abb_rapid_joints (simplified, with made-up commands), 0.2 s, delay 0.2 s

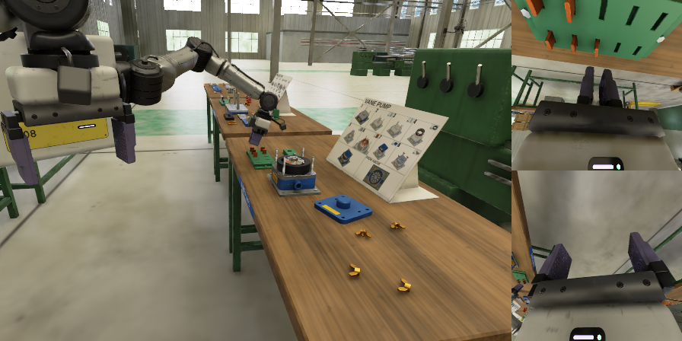R joints 105 26 -88 94 -76 98 -110, 519 -77 1131, 0 0 -100, 0 -100 0, 94. L joints 68 128 -104 96 108 -77 16, 17 695 905, -18 -27 -94, 82 -57 0, 13. Torso joints 304. Camera 911 -175 1256, -66 66 -36, 70 72 2
T_ROB_R: MoveAbsJ [104.7,25.7,-87.6,94.2,-76.0,97.7,-110.3], v10, fine, tool0;
T_ROB_R: g_MoveTo 94.0;
T_ROB_L: MoveAbsJ [68.2,128.2,-103.6,95.9,108.2,-76.6,15.7], v10, fine, tool0;
T_ROB_L: g_MoveTo 12.9;
Set_torso [304.5];

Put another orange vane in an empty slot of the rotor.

T_ROB_R: MoveAbsJ [104.8,25.7,-87.6,94.1,-75.9,97.7,-110.3], v10, fine, tool0;
T_ROB_L: MoveAbsJ [70.2,125.2,-110.4,92.5,108.6,-73.0,15.1], v150, fine, tool0;
